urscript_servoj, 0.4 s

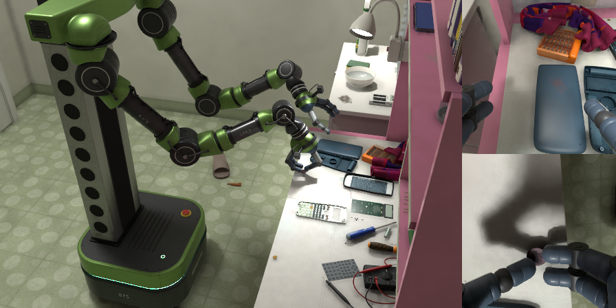R joints -22 32 82 -17 -75 -156, 679 -10 10, 4 0 -100, -100 5 -4, 6, tips 0 -12 129, 12 12 130, -12 11 130. L joints 6 22 99 45 -83 66, 739 194 97, 79 -2 -61, -11 -99 -10, 94, tips 0 56 146, 12 -55 147, -12 -55 147. Torso joints 385. Camera 843 -1366 1064, -24 77 -59, 96 28 -3
servoj([-0.3908, 0.5596, 1.4255, -0.2990, -1.3058, -2.7189]) # right
rq_move(244) # right
set_thumb([0.000, -0.012, 0.129]) # right
set_index([0.012, 0.012, 0.130]) # right
set_middle([-0.012, 0.011, 0.130]) # right
servoj([0.0972, 0.3908, 1.7320, 0.7860, -1.4447, 1.1574]) # left
rq_move(66) # left
set_thumb([0.000, 0.056, 0.146]) # left
set_index([0.012, -0.055, 0.147]) # left
set_middle([-0.012, -0.055, 0.147]) # left
set_torso([0.385])

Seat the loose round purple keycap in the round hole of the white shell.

servoj([-0.3905, 0.5672, 1.4406, -0.2971, -1.3286, -2.7263]) # right
rq_move(247) # right
set_thumb([0.000, -0.011, 0.128]) # right
set_index([0.012, 0.010, 0.130]) # right
set_middle([-0.012, 0.010, 0.129]) # right
set_index([0.012, -0.055, 0.146]) # left
set_middle([-0.012, -0.055, 0.146]) # left
